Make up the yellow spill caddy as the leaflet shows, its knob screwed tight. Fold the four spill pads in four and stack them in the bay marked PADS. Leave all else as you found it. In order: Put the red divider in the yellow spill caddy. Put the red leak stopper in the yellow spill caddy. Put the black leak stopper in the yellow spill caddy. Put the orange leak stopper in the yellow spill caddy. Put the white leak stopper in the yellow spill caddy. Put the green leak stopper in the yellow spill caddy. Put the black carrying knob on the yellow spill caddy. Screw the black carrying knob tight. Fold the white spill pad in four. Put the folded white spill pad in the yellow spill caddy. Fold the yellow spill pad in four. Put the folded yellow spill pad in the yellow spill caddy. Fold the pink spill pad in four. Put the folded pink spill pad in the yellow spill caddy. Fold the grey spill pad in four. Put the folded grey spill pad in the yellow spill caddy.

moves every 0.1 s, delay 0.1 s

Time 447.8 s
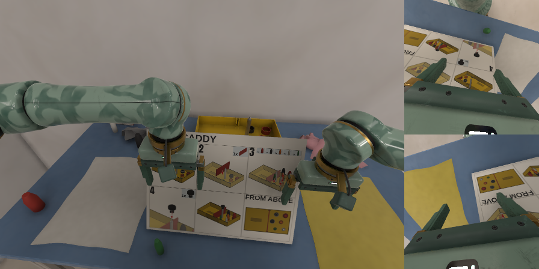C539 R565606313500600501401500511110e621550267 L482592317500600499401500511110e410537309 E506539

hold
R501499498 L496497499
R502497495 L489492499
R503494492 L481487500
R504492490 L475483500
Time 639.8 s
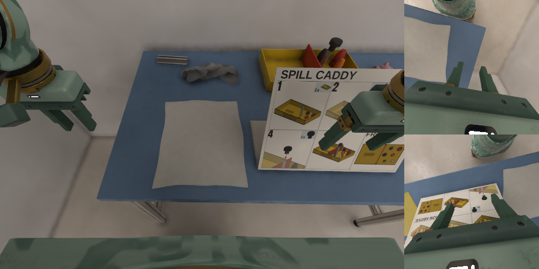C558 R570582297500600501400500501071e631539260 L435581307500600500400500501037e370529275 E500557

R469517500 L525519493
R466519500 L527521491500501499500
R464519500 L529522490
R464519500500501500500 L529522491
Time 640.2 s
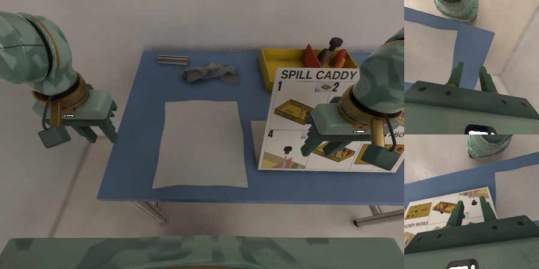C558 R556589297500600500400500501037e624546273 L445589304499600500400499502037e376532283 E500557

R465519500 L528522491
R465519500 L528522491
R465519500500500501500 L528522491
R466521500e469522519 L528523491500501499500
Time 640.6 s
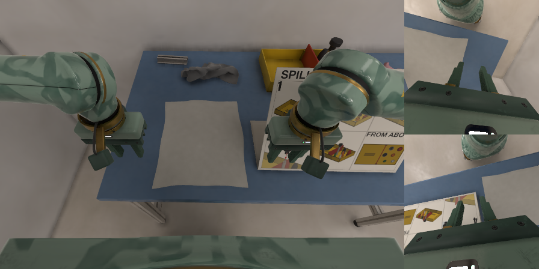C558 R543597297501600500400501502037e611553287 L456598300499600500400499502037e385537293 E500557

R470524501e473520513 L524525492
R476527500e479513509 L519527493
R484532499e487511504 L512531495
R491537499e493511500 L506534496
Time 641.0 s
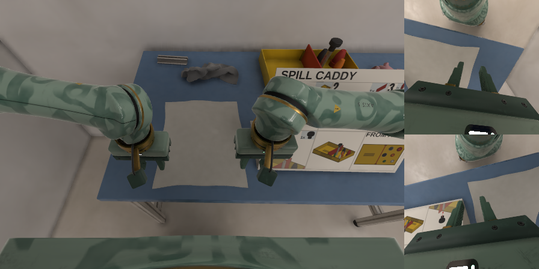C558 R527609298501600500400501502037e599561294 L468611296499600499400499503037e396545300 E500557

R494536500e496510499 L504533498
R495532500e496507499 L503529499
R496526500e496507499 L502523498
R497518500 L501517498
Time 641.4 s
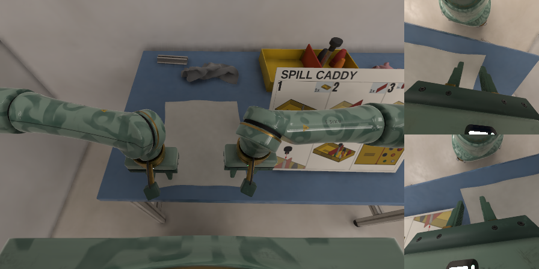C558 R524624297501600500400501502037e596565294 L470624295500600499400500503037e399556299 E500557

R499509500 L501509499
R500503500
hold
hold
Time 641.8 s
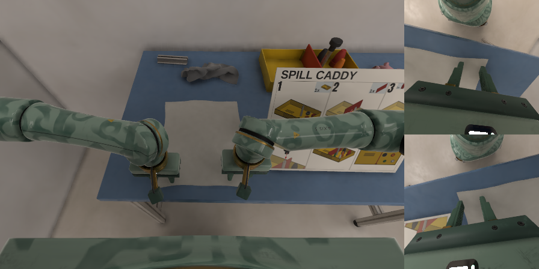C558 R523629298500600500400500502037e595567294 L471629295500600500400500503037e399559298 E500557

L499501500
R498505498 L499506502
R497510497 L500510503
R497511498 L500511501
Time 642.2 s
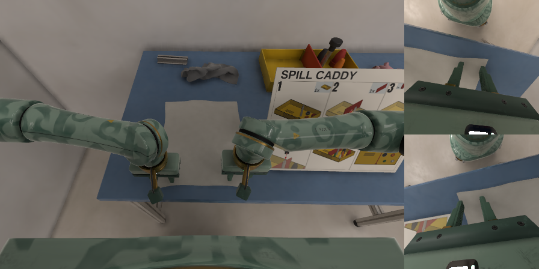C558 R523630297500600500400500502037e595568294 L470630296500600500400500503037e399560298 E500557

R499509499 L500510500
R500506499 L500506500
R500503499 L500503500
R500502500 L500503500
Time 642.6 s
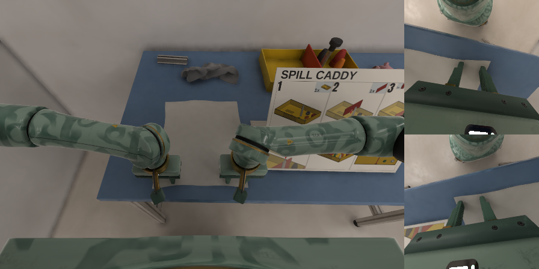C558 R522634297500600500400500502037e594570293 L470634296500600500400500503037e400563297 E500557

R500502500
R500502500 L500502500
hold
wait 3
R498502500500500500490 L502502500500500500490
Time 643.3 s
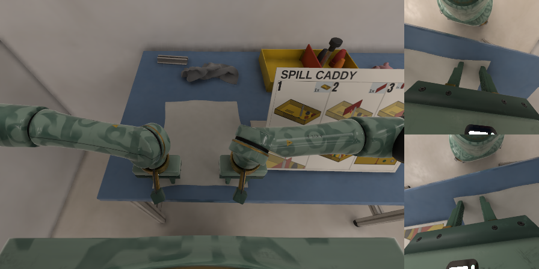C558 R522635297500600500400500502037e594570293 L470634296500600500400500503037e400563298 E500557

R495502500500500500490 L505502500500500500490
R493502500499500500490 L507502500500500500490
R493502500499500500490 L507502499500500500490
R495502500500500500490 L505502499500500500490
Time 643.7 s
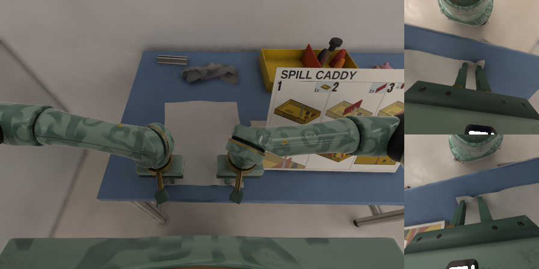C558 R520635297500600500400500502018e592570294 L473634296500600500400500503017e401563299 E500557

R497502500500500500491 L503502499500500500491
R499502500500500500491 L501502500500500500495
R500502500500500500495
hold
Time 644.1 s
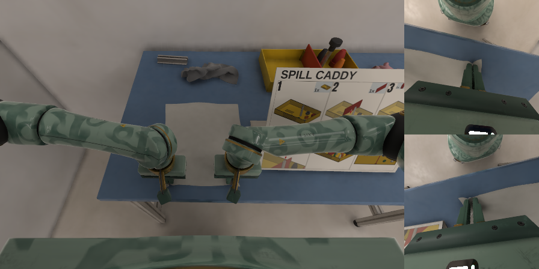C558 R519635297500600500400500502003e591571295 L474634296500600500400500503002e403563299 E500557

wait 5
R500498500 L500498500
R501494499e500492504 L500493499
R500490497e500487507 L500489498
R500487495e500488506 L500487497
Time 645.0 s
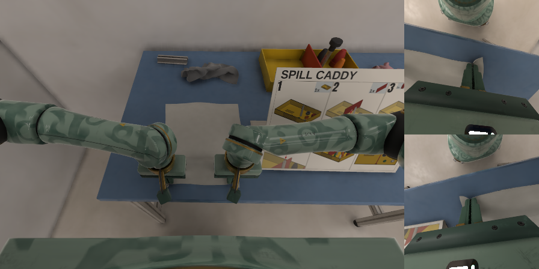C558 R519634297500600500400500502002e591569295 L474633296500600500400500503002e403562299 E500557

R500488493 L500488495
R500490493 L500490495
R500494495 L500494497
hold
